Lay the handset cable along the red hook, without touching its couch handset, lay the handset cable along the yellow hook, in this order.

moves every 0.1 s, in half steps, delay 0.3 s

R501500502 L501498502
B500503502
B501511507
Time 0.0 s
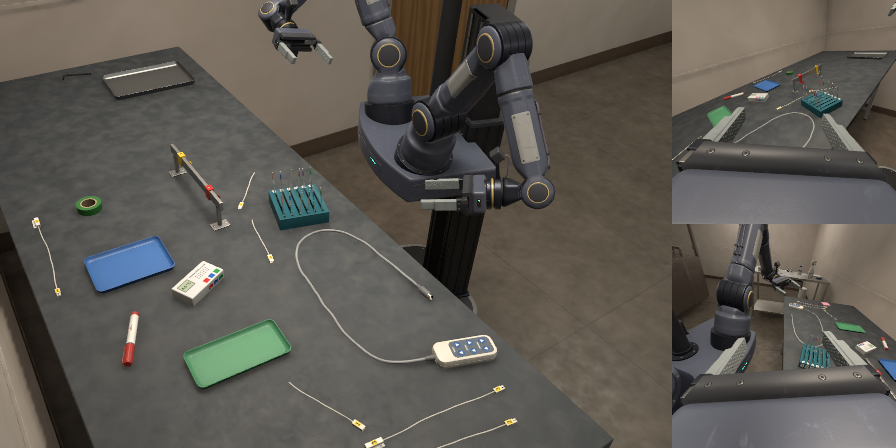C538 R492676648552520417420478444110e515620731 L555696524403518518522523595110e593626559

B503523513
B505535520
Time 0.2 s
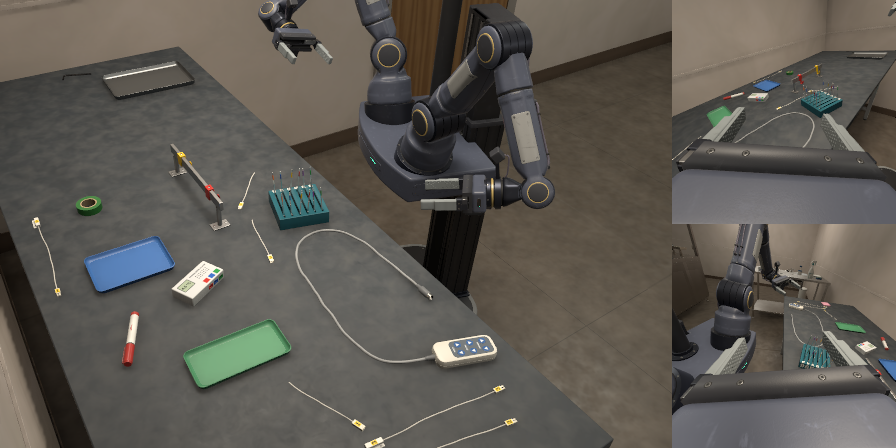C538 R492677648552520417420478444110e515620731 L555696524403518518522523595110e593626560

B505546526
B505554531
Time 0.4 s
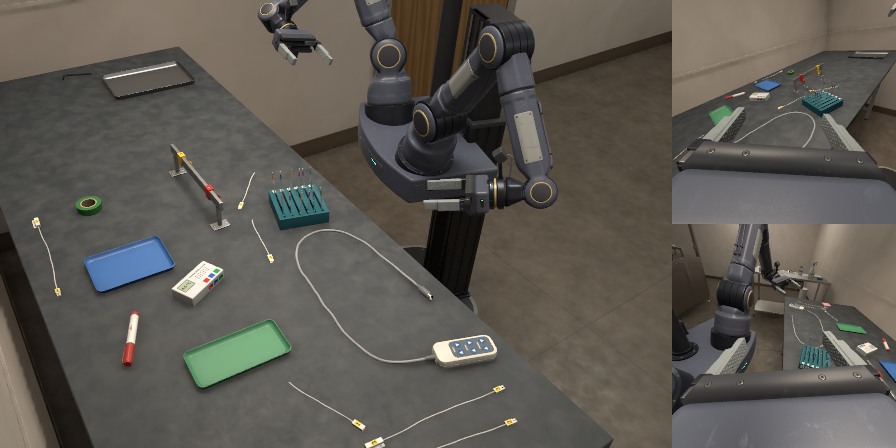C538 R492677645553520418421478443110e515620729 L557696522403518516520523595110e594625558

B506561535
R502498499 B507565538
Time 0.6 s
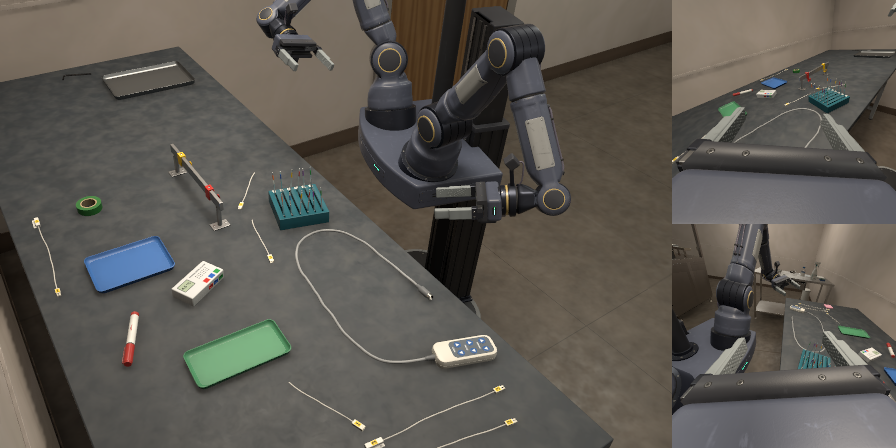C538 R494677634556520419422478441110e514620720 L563696513403518513517523596110e597625552

B507568539
B507570540
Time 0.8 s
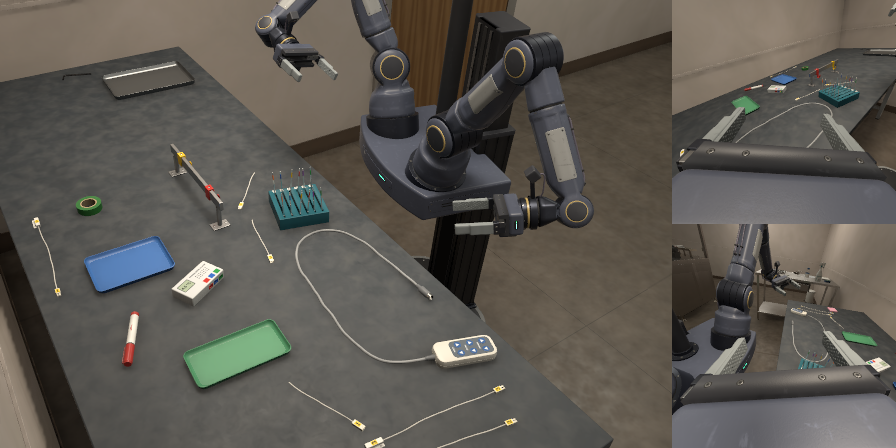C538 R497677618559520422425478437110e513620707 L572696501402518509513523596110e604625542

B506567539
B506563536
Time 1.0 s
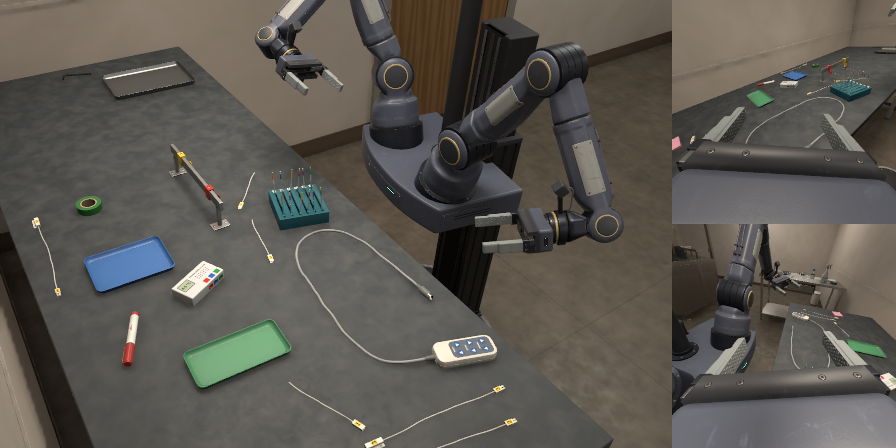C538 R502677595565520427430478432110e513620681 L585696483402518502506523597110e617625524

B506557533
B505549529
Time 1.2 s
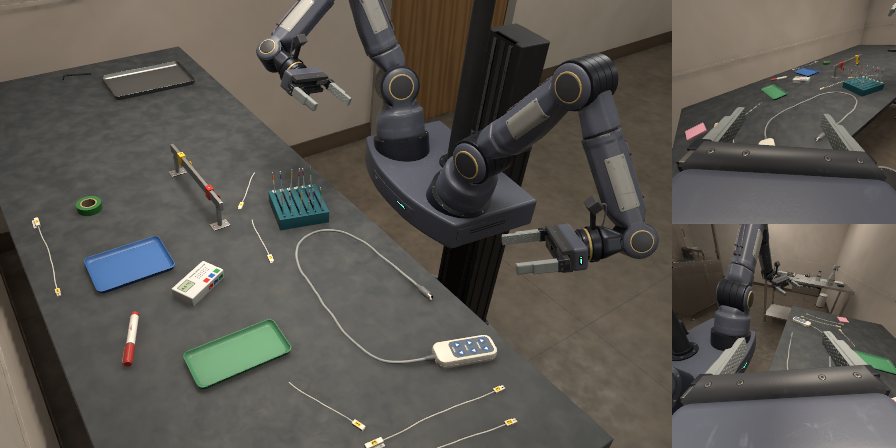C538 R507677581568520429433478429110e513620672 L595696473402518498502523597110e622625518

B504539523
B503529517
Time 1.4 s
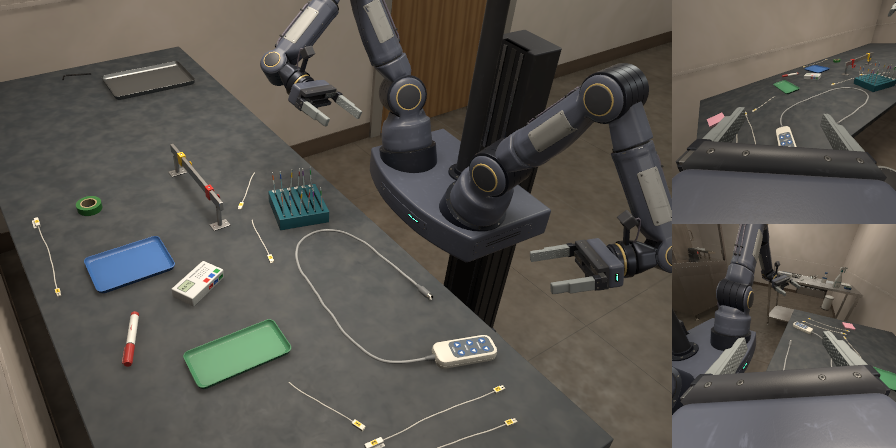C538 R515677561572521434438478425110e516620648 L609696459402518491496523597110e636625503

B503518510
hold
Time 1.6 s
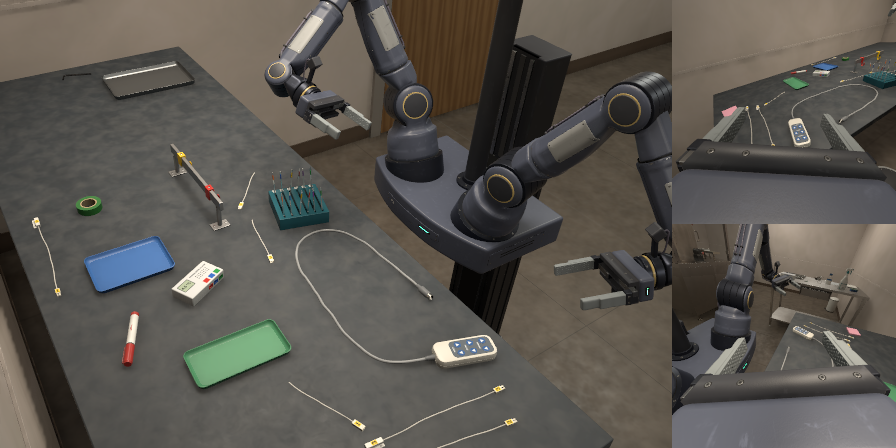C538 R520677551574521436440478423110e518620638 L617696452402518488492523597110e642625497

hold
hold
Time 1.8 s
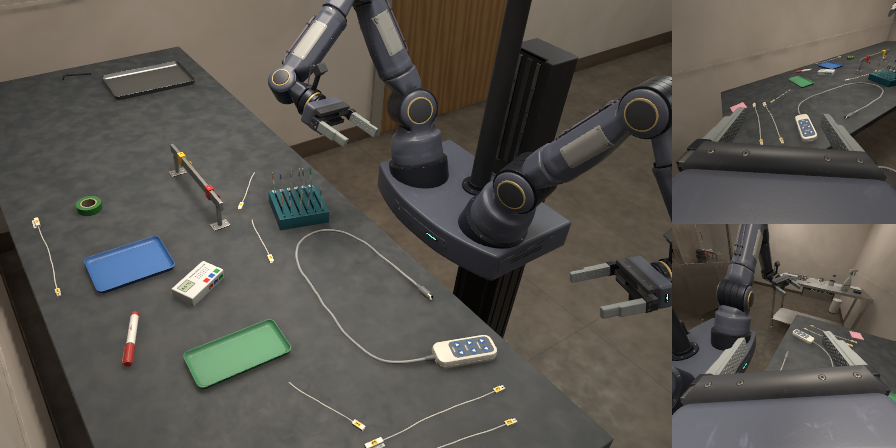C538 R522677546575521438442478422110e519620633 L622697448403518486491523597110e646625494

hold
hold
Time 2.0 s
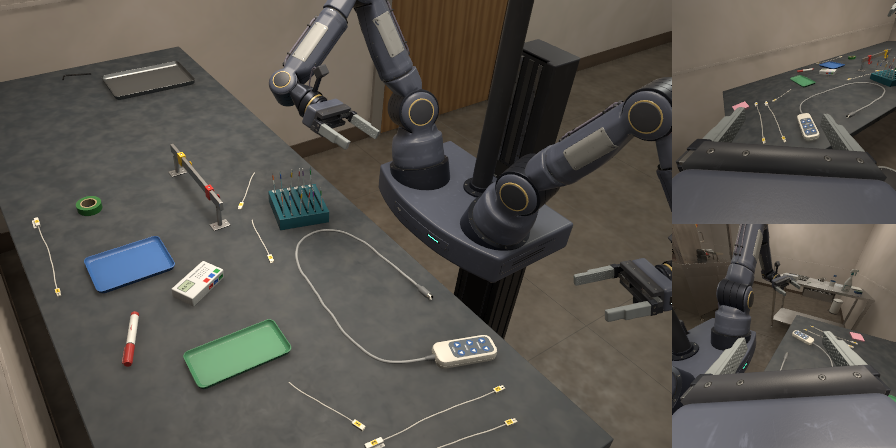C538 R522677546576520438442478422110e519620632 L621696448403518486491523597110e646625494

hold
hold
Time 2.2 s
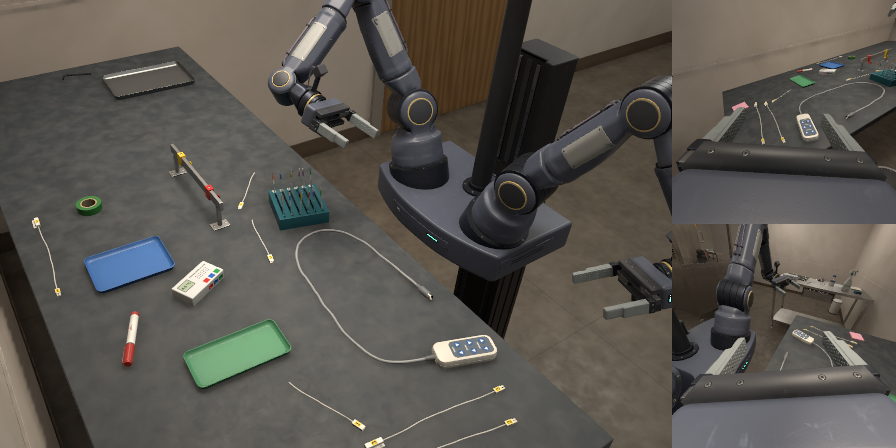C538 R522677546575520438442478422110e519620632 L621696449403518486491523597110e646625494

R529524502507504504494 L468484487497508495500
R558550500512508508488 L438470470497516489500
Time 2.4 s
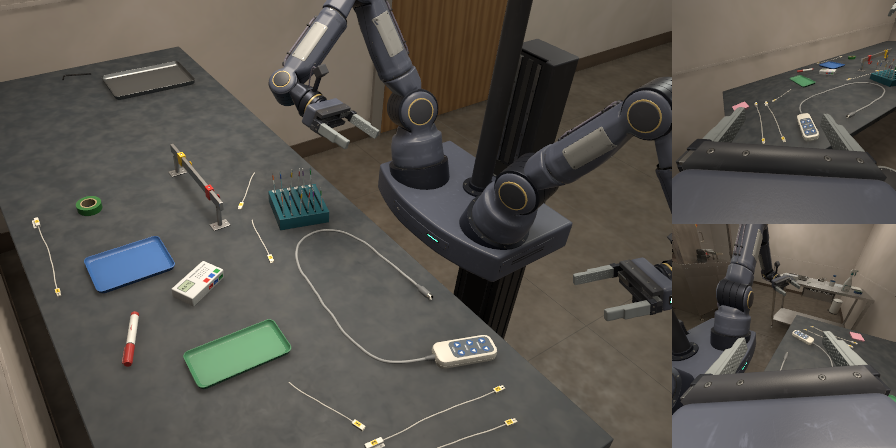C538 R522677546575520438442478422110e519620632 L621696448403518486491523597110e646626494

R574564496516510509500 L422462461496522486500
R573566494518510509481 L424464461496520486500
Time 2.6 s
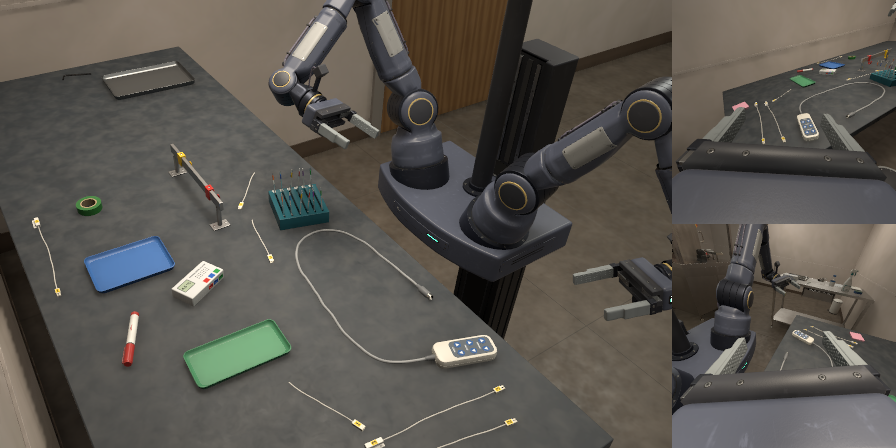C538 R522677546575521437441478422110e519620632 L621696448403518486491523597110e646626494

R573570486522512511500 L422462459495520488500
R570572481522512511473 L424464459495520488500
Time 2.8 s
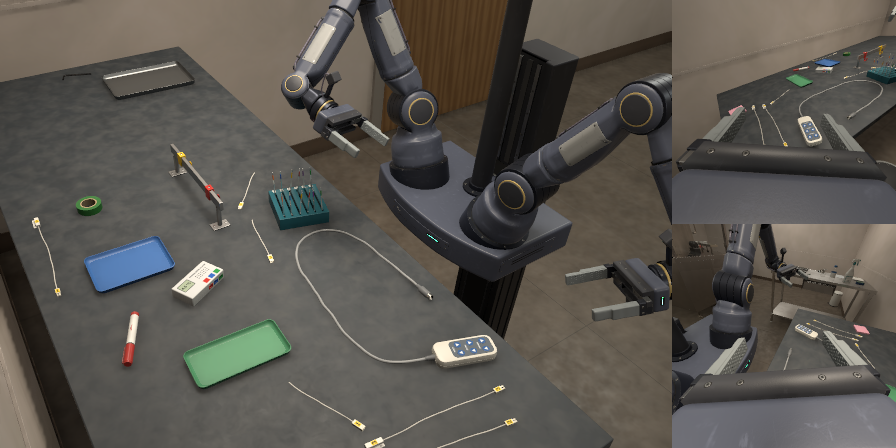C538 R529683545572526436439480423110e521619633 L613693444403523493499524597110e643624494

R565576471523514513500 L422462461496520486500
R554580464523514513466 L424464461494520486500
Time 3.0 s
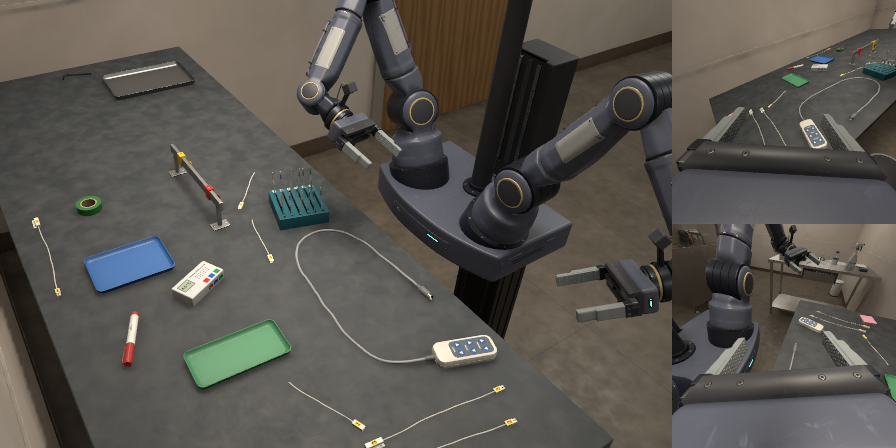C538 R539692544568535436436484424110e524618633 L603688439404528502510526596110e639622495

R541584452527516514500 L422462461493520488500
R527584443529518515485 L424464459495520488500
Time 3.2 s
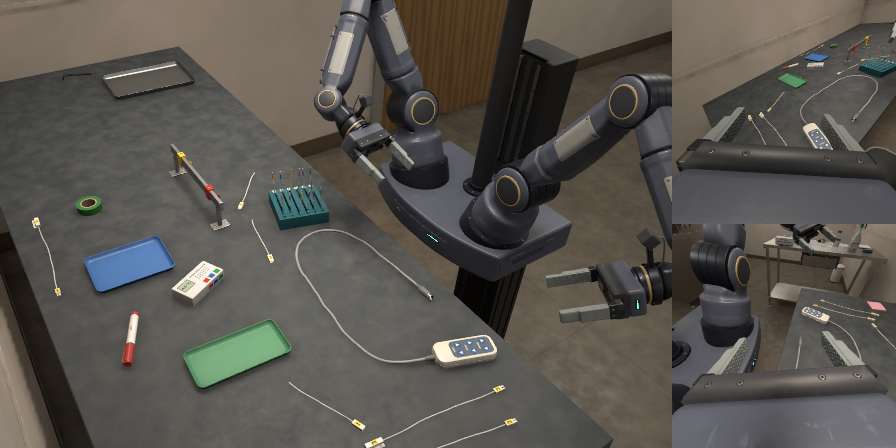C538 R544698542565541436434487426099e523618632 L598686435405532507516527595110e638622494

R519580435530518517500 L424464459496520486500
R514574431530518517491 L426464460496520486500
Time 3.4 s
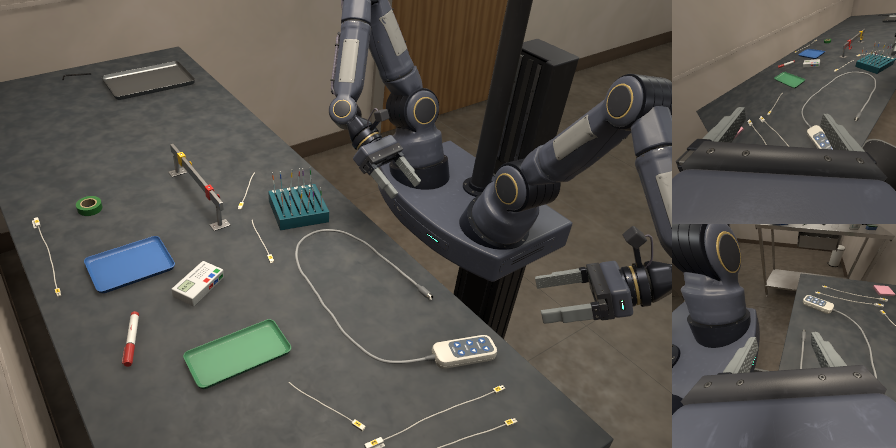C538 R550709536558552437430491429072e518619624 L588681430409538515527528592110e637624491

R511566426529518517500 L426462460495520488500
R510562422527518516492 L431464463495518488500
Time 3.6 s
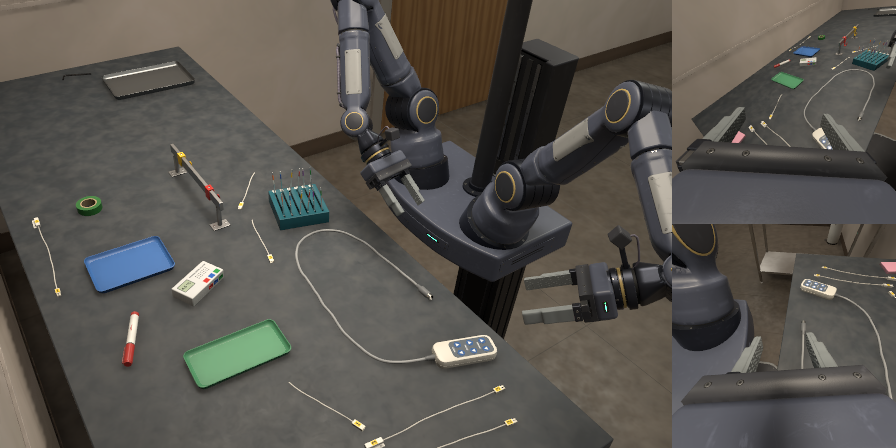C538 R552715531553559439427494432062e515620620 L582678427411541520533527590110e636625489

R510558422525516514500 L456478479496510493500
R508550429523514513500
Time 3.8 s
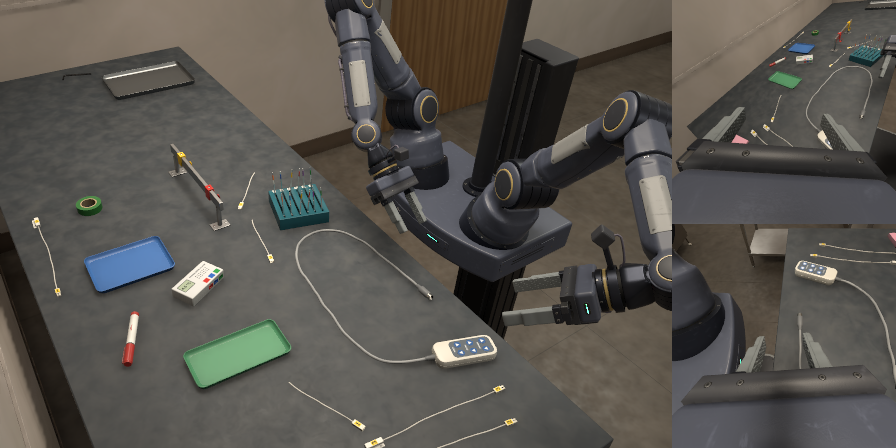C538 R553723524545568443424497436053e513622609 L574675422415546526541527587110e634627484

R506528458514510508500
hold
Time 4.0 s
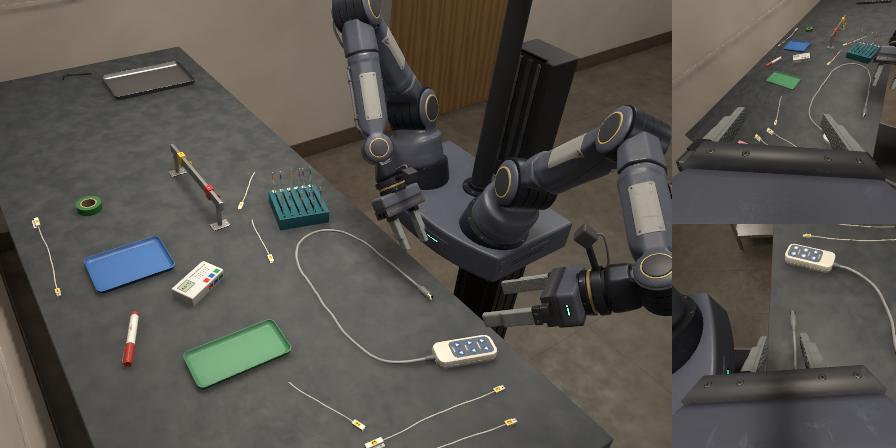C538 R554730515538576447420499440045e517623596 L567672418419550530548526584110e631632478

hold
R498498501
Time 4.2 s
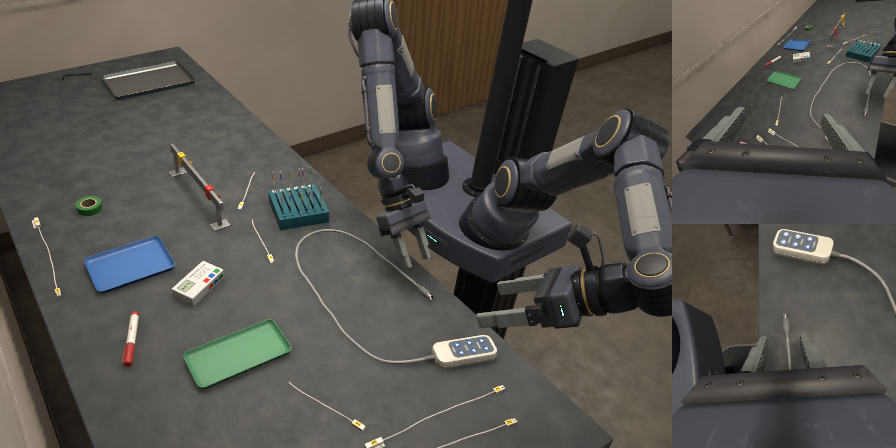C538 R555735508533581452417500444045e526623583 L566671418419550530548526584110e630633476

hold
hold
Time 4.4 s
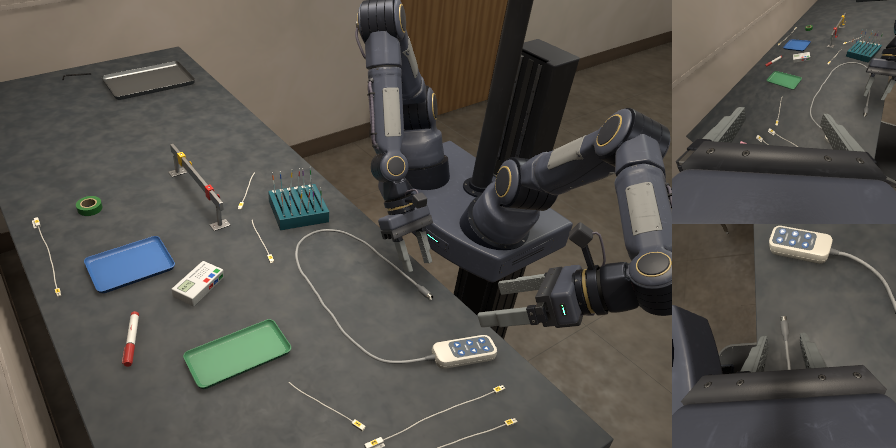C538 R555735508532582452417500445045e530622580 L566671418419550530548527584110e630632477

L503496503500502500500
R501498504
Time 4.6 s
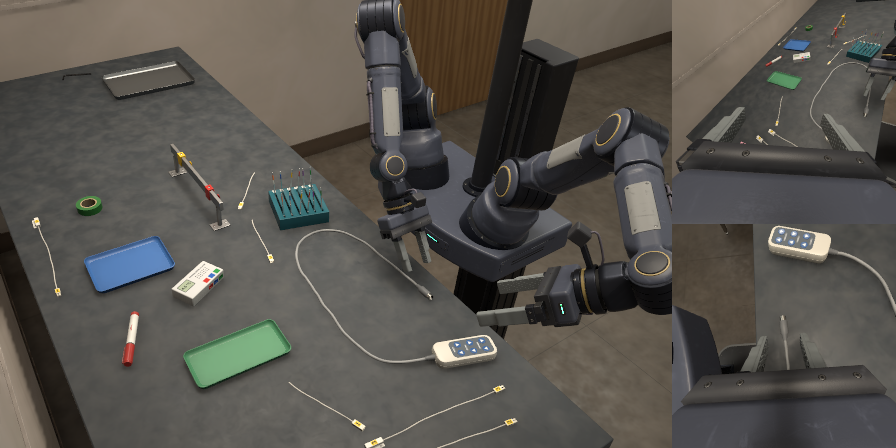C538 R555735508532582452417500445045e530622580 L566671418419550530548527584110e630632477

L501496504
R501498502
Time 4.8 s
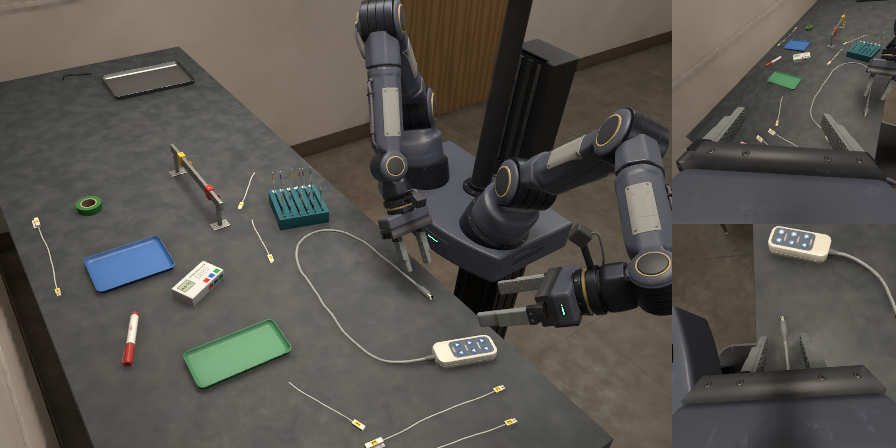C538 R555735507532582452417500445045e530623580 L566671418419550530548527584110e630632476

hold
hold
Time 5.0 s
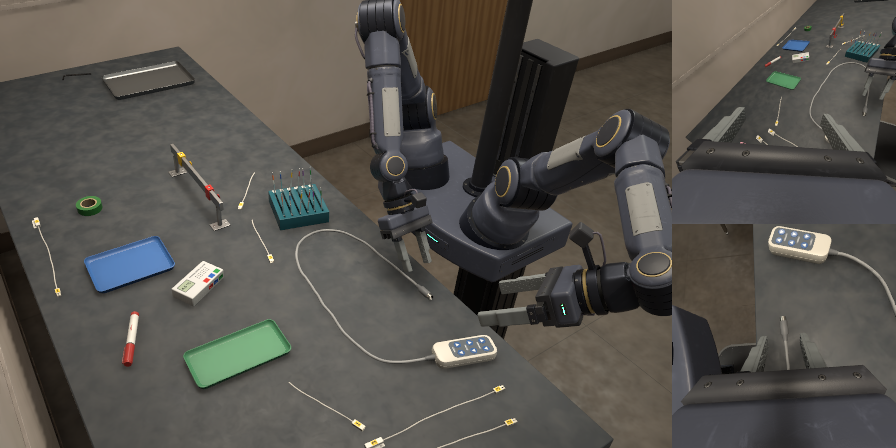C538 R555735508532582452417500445045e530622580 L566671418419550531548526583110e630633476

R508518494500498500496 L501498502
R515536484500496500493
R519546478499496502500
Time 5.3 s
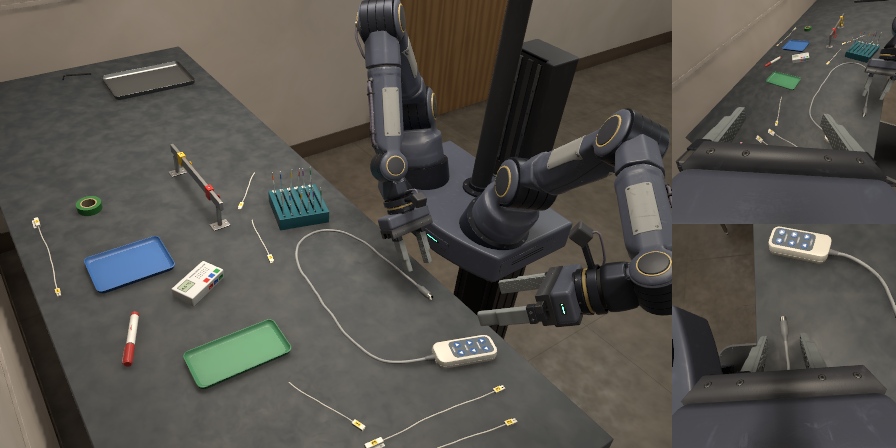C538 R555735507532582452417500445045e530622580 L566671418419550531548526583110e630632476

R517544478
R516538482500498500500
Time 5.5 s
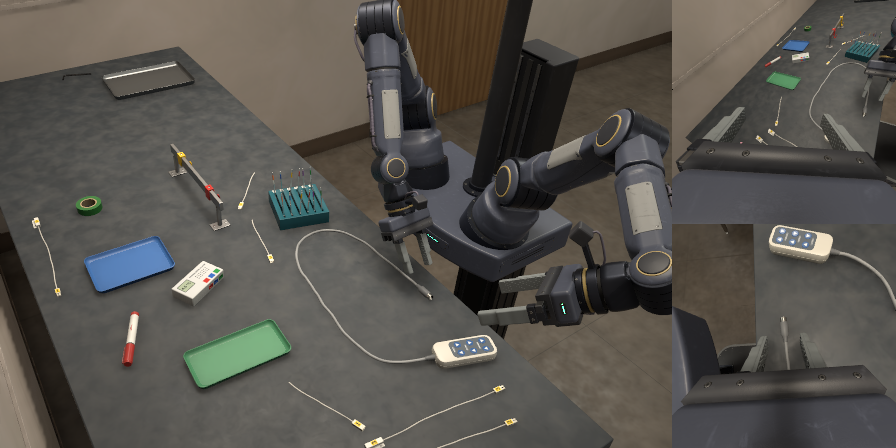C538 R557738506533582453418500443045e528625576 L567671418419550531548527583110e630633476

R513530485
R507516492
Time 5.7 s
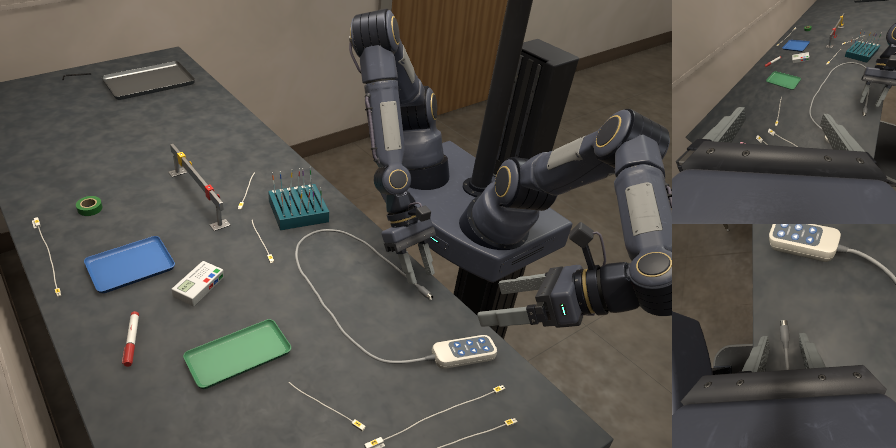C538 R559743503532582453418500443038e525630572 L567671418419550531548526583110e630633476

hold
hold
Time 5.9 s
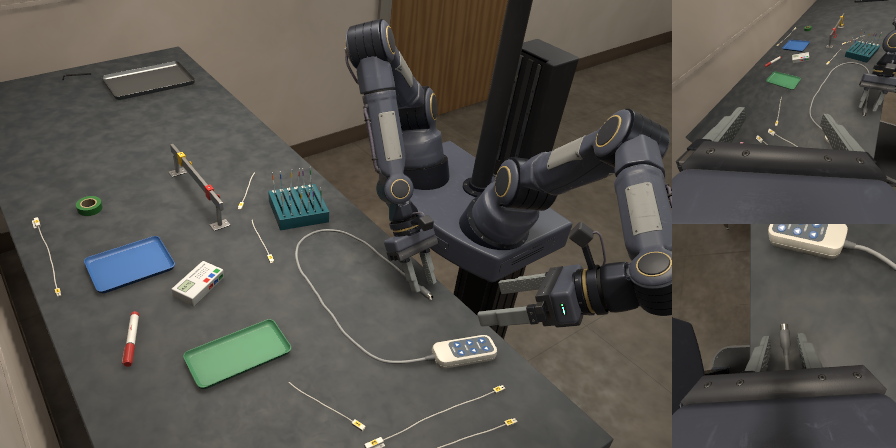C538 R560746502533582454418500442038e524632570 L567671418419550531548526583110e630633476

R501498502498500499462
hold
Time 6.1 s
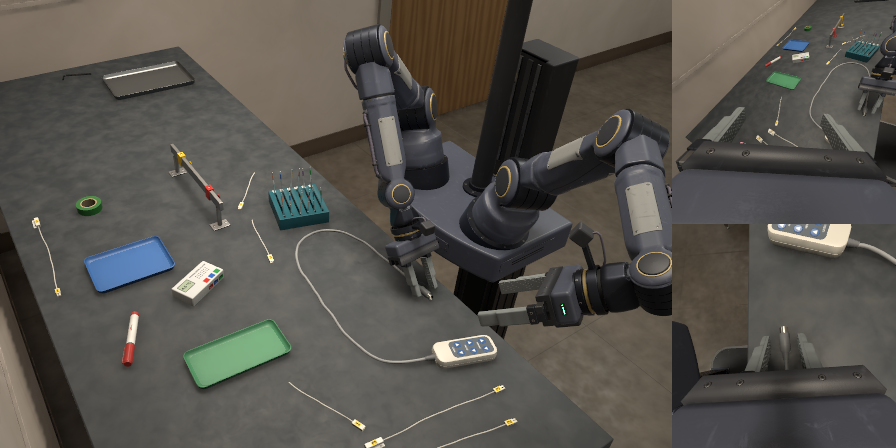C538 R560748501533582454418500442038e523634568 L567671418419550531548526583110e630632476

hold
hold
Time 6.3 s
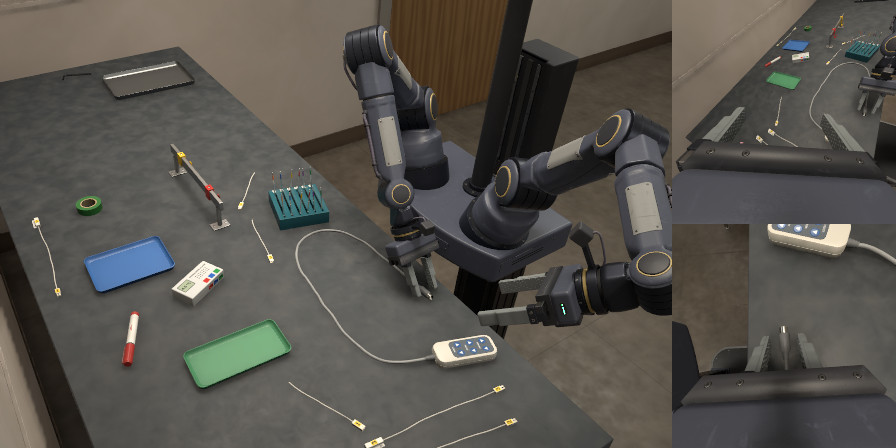C538 R560747501533582453418500442038e522634568 L567671418419550531548527583110e630632476

hold
hold
